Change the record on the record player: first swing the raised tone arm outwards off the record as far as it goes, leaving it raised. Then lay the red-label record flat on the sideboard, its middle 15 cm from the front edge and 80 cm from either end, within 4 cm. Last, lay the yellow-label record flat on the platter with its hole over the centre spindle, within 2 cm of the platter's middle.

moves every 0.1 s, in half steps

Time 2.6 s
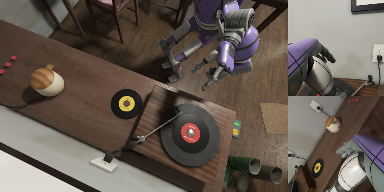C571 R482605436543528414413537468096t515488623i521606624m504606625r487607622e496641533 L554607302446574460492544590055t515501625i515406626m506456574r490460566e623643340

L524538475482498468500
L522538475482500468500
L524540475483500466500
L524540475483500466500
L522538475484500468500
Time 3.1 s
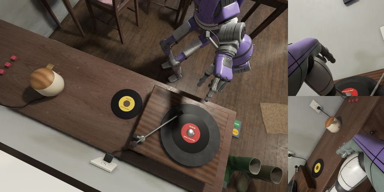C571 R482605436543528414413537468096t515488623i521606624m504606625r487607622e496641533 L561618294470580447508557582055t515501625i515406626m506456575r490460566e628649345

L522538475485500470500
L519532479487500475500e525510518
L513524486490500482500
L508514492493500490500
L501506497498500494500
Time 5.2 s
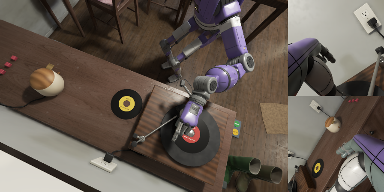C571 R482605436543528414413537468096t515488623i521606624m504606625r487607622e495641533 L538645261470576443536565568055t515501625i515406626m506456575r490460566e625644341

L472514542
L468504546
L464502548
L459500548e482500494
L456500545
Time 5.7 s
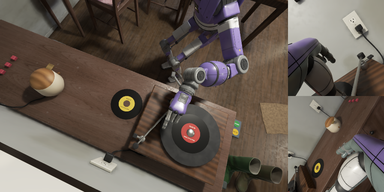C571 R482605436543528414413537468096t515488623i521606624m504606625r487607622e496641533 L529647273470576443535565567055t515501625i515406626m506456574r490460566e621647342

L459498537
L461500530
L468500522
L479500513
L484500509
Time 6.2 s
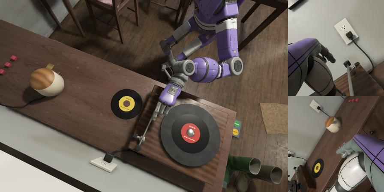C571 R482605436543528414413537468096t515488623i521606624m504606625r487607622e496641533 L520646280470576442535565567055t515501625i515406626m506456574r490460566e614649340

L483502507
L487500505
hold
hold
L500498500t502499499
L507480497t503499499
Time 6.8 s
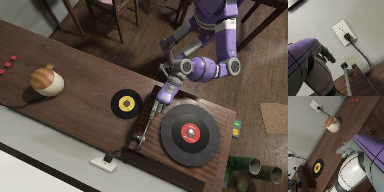C571 R482605436543528414413537468096t515488623i521606624m504606625r487607622e496641533 L518646281470576443536565567055t513501625i515406626m506456574r490460566e612649340

L517462493t502499500i499501500
L529452487506494504500t501496500i500506496e517466488
L537452484512490508500t500493496i500510491
L539470484515484511500i500504495
L537494484519478514500t500496493i500502495
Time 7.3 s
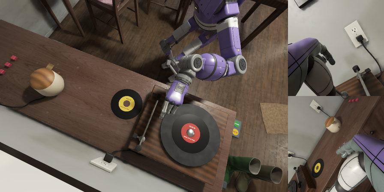C571 R482605436543528414413537468096t515488623i521606624m504606625r487607622e496641533 L524636278469578445529562572044t516494622i515415620m506456575r490460566e615643338

L536504487522474515500t500498494
L536506487523474514500t499497499i500504499m500500499
L536506487523476514500t497499499i500500499m500500499
L536504487522476515500t500500499m501500500
L537506489522476515500m500500501
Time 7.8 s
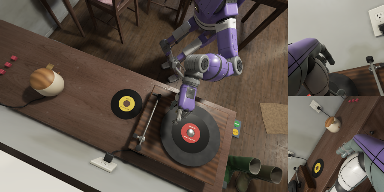C571 R482605436543528414413537468096t515488623i521606624m504606625r487607622e496641533 L535637275469584456500546589039t514490616i515416617m506456574r490460566e613647339

L537508489522476515500
L536506487522476515500
L536506487523474514500
L536506487523474514500
L536506487521476513500
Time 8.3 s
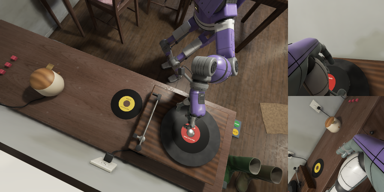C571 R482605436543528414413537468096t515488623i521606624m504606625r487607622e496641533 L545639272465588467474525593040t515491616i515416616m506456575r490460566e610648339

L538508486522476515500
L535510490521478513500
L528522490518480512500
L521534493512486508500
L511540495508492503500e508518509
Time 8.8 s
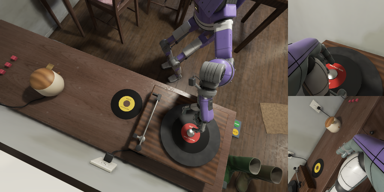C571 R482605436543528414413537468096t515488623i521606624m504606625r487607622e496641533 L553643270460588475455506589040t515491616i515416616m506456575r490460566e608651340

L504538498
L500524500
hold
hold
hold
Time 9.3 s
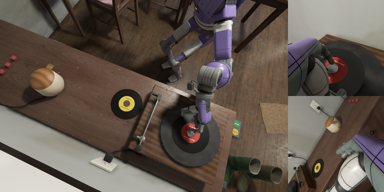C571 R482605436543528414413537468096t515488623i521606624m504606625r487607622e495641532 L554650270460588476453503588040t515491616i515416616m506456575r490460566e609653342

L502512504t500502503i500498503
L501524506
L501528506
L501526506
L501524506
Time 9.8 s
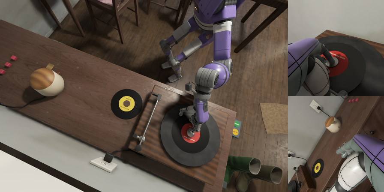C571 R482605436543528414413537468096t515488623i521606624m504606625r487607622e495641533 L554656271460588476453503588043t515493619i515414619m506456575r490460566e610657344

L500520504
L498516505
L494516507
L494514507t498501500
L495512509t497500497i499502496
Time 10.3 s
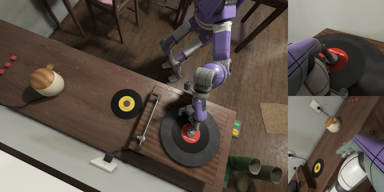C571 R482605436543528414413537468096t515488623i521606624m504606625r487607622e496641533 L553657273460588475453504588040t518489618i516414619m506456575r490460566e611659345

L494512507t497498492i499501499
Lt497498492
L498508501t499498496i500504500
Lt500499503i501508499m500500499r500500499
Lt500497505i500512499m500500497r500500497
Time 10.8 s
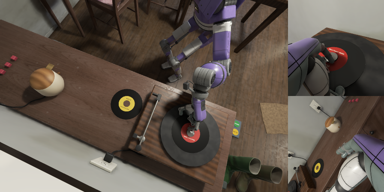C571 R482605436543528414413537468096t515488623i521606624m504606625r487607622e495641533 L553658273460588475453504588037t515486611i516412617m506456575r490460566e611659346

Lt500495503i500513499
Lt500495501m500500497r500500497
Lm500500497r500500497
Lm500500497
L498508501m500500497r500500497
Lm500500497
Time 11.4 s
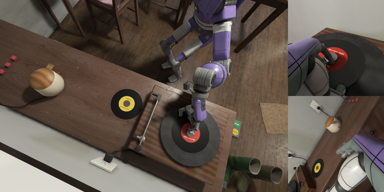C571 R482605436543528414413537468096t515488623i521606624m504606625r487607622e495641533 L553658273460588475453504588034t517484615i516413617m506456569r490460561e611659346

Lm500500497r500499497
hold
Lm500500497r500499498
hold
L500508500
L502506495m500499499r500499499
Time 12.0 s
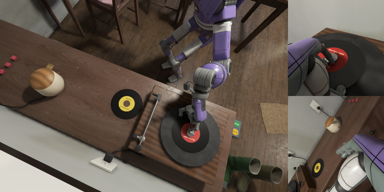C571 R482605436543528414413537468096t515488623i521606624m504606625r487607622e495641533 L553658273460588475453504588035t516485615i516414617m506456564r490458557e611659346

L504504494
L504504494
L502502495t499493499i500508499r500499500
L501498497500500500500
L501494497
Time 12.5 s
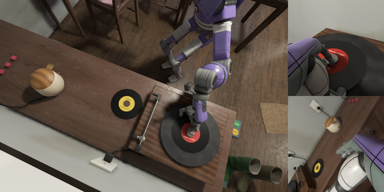C571 R482605436543528414413537468096t515488623i521606624m504606625r487607622e495641533 L554658272460588475454504589037t515488615i515417617m506455563r490457556e611659345

L502490499
L500488500
L498486501
L500482500
L500476500
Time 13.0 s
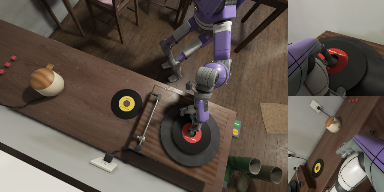C571 R482605436543528414413537468096t515488623i521606624m504606625r487607622e495641532 L554654271460588475454503588037t515488615i515417617m506455563r490457556e610657344

L500472500
L500474500
L500484500
L500494500
hold
hold
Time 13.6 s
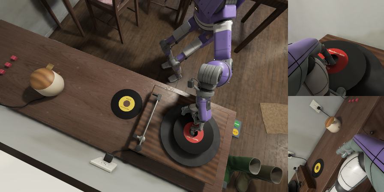C571 R482605436543528414413537468096t515488623i521606624m504606625r487607622e495641533 L554649272460588475454503588037t515488615i515417617m506455563r490457556e609654342

L488482507
L471466519500504500500
L447466534500510500500e480476484
L427476548500518500500
L416488558500522500500
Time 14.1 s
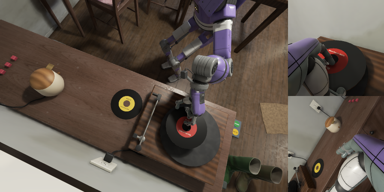C571 R482605436543528414413537468096t515488623i521606624m504606625r487607622e495641532 L545643277459588477458504591037t515488615i515417617m506455563r490457556e605650339

L412496559500524500500
L411500562500526500500
L407500563501526502500
L411500562501526502500
L413500561500526500500
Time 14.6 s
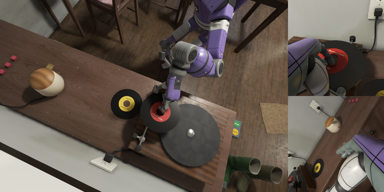C571 R482605436543528414413537468096t515488623i521606624m504606625r487607622e495641532 L518642295455588488482504598037t515488615i515417617m506455563r490457556e591651340

L411500562500526500500
L412500559501524502500
L409500561501526502500
L409500563501526502500t501491499i501506499e444496517
L410506560501524502500
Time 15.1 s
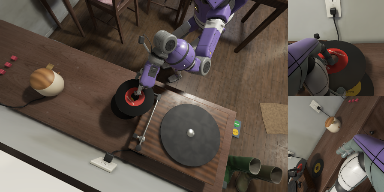C571 R482605436543528414413537468096t515488623i521606624m504606625r487607622e496641533 L493643312453588500506503600037t515488615i515417617m506455563r490457556e575651344

L412514559500522500500
L417528555500520500500
L416540553499516503500
L419550550499514503500
L423554548500514500500
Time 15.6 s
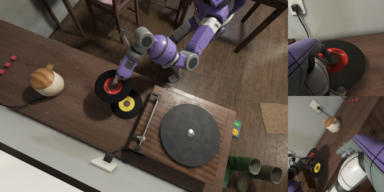C571 R482605436543528414413537468096t515488623i521606624m504606625r487607622e496641533 L470651327454588508523503597036t516487615i515416617m506455563r490457556e561653352

L423558548500512500500
L423558548499512503500
L423556548499512503500e463502535
L426556545501512502500
L440552537500508500500
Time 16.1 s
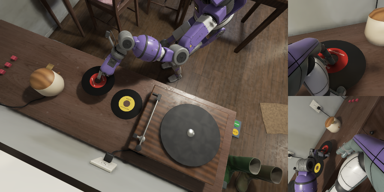C571 R482605436543528414413537468096t515488623i521606624m504606625r487607622e496641533 L448667340455588514535503594036t516487615i515416617m506455563r490457556e549654362

L455550528500506500500
L476546515
L491546504
L499534498499500503500
L500522500t500495499i500506499
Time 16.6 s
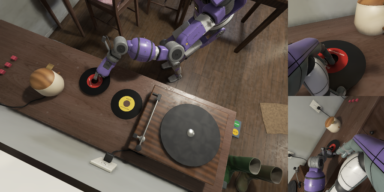C571 R482605436543528414413537468096t515488623i521606624m504606625r487607622e496641533 L442678344456588515538503593036t516487615i515416617m506455563r490457556e546656367

L502510499t500498500i500502500
Lt500500501i500499501
L502496499t500501502i500498503
L502494499t500502504i500497504m500500501
Lt500504504i500498502m500501505r500502504
